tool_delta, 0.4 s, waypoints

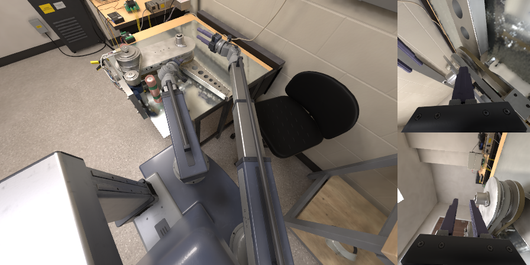R 3 418 834, -77 -10 64, -7 100 6, 28. L -107 527 749, 21 36 91, -56 81 -19, 0. Camera 1379, 0 89 45, 100 0 0

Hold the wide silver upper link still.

R500550495500500500500 L524541518499501500501
